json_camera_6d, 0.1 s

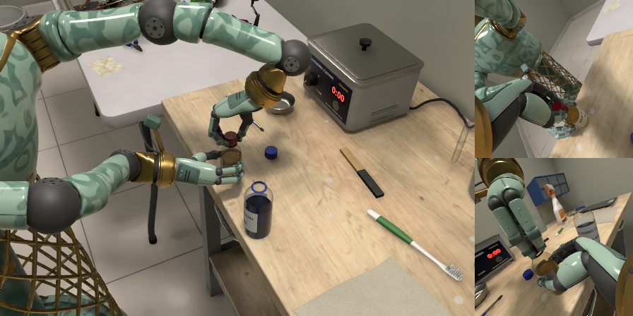R -12 6 898, 63 -24 74, 75 46 -48, 32, tips 13 14 105, 17 58 104, 4 59 105. L -11 -35 865, 0 72 69, 100 -2 2, 13, tips 19 -26 104, 20 -54 105, 4 -48 104. Camera 675, 0 -72 -69
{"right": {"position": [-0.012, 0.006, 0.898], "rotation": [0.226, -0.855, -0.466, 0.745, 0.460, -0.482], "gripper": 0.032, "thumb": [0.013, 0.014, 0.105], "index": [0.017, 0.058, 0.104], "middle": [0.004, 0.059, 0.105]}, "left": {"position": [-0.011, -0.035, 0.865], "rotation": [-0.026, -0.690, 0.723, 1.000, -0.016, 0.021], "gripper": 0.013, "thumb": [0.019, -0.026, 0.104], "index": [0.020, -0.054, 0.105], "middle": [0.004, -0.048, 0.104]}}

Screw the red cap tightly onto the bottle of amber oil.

{"right": {"position": [-0.010, 0.009, 0.898], "rotation": [0.229, -0.855, -0.465, 0.750, 0.460, -0.475], "gripper": 0.017, "thumb": [0.014, 0.048, 0.093], "index": [0.017, 0.041, 0.099], "middle": [0.004, 0.051, 0.102]}, "left": {"position": [-0.011, -0.036, 0.869], "rotation": [0.026, -0.689, 0.724, 1.000, 0.022, -0.016], "gripper": 0.001, "thumb": [0.006, -0.056, 0.089], "index": [0.017, -0.036, 0.098], "middle": [0.005, -0.039, 0.099]}}
